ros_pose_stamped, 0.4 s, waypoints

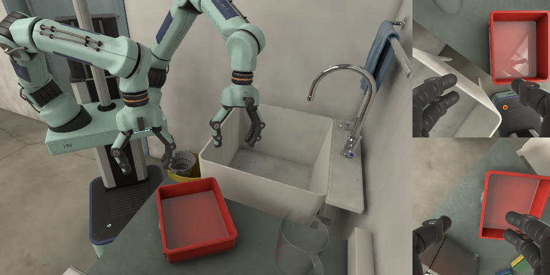R 642 108 246, 13 0 -99, 7 100 1, 83, tips 0 -58 177, 15 47 178, -15 47 178. L 630 383 248, 17 -11 -98, -9 -99 9, 83, tips 0 59 177, 15 -47 178, -15 -47 178. Camera 1196 73 713, -76 28 -58, 35 94 0
right_pose: {position: {x: 0.6419, y: 0.1078, z: 0.2463}, orientation: {x: 0.034, y: 0.997, z: 0.001, w: 0.066}}
right_gripper: {position: 0.0828}
right_thumb: {thumb_x: 0.0000, thumb_y: -0.0584, thumb_z: 0.1767}
right_index: {index_x: 0.0152, index_y: 0.0469, index_z: 0.1780}
right_middle: {middle_x: -0.0152, middle_y: 0.0469, middle_z: 0.1780}
left_pose: {position: {x: 0.6301, y: 0.3830, z: 0.2484}, orientation: {x: 0.994, y: -0.041, z: 0.090, w: 0.051}}
left_gripper: {position: 0.0830}
left_thumb: {thumb_x: 0.0000, thumb_y: 0.0585, thumb_z: 0.1771}
left_index: {index_x: 0.0152, index_y: -0.0469, index_z: 0.1783}
left_middle: {middle_x: -0.0152, middle_y: -0.0469, middle_z: 0.1783}

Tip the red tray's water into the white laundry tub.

right_pose: {position: {x: 0.6658, y: 0.1134, z: 0.1765}, orientation: {x: 0.047, y: 0.994, z: 0.002, w: 0.094}}
right_gripper: {position: 0.0567}
right_thumb: {thumb_x: 0.0000, thumb_y: -0.0430, thumb_z: 0.1767}
right_index: {index_x: 0.0152, index_y: 0.0351, index_z: 0.1780}
right_middle: {middle_x: -0.0152, middle_y: 0.0351, middle_z: 0.1780}
left_pose: {position: {x: 0.6750, y: 0.3378, z: 0.1845}, orientation: {x: 0.987, y: -0.058, z: 0.133, w: 0.073}}
left_gripper: {position: 0.0591}
left_thumb: {thumb_x: 0.0000, thumb_y: 0.0433, thumb_z: 0.1771}
left_index: {index_x: 0.0152, index_y: -0.0352, index_z: 0.1784}
left_middle: {middle_x: -0.0152, middle_y: -0.0352, middle_z: 0.1784}
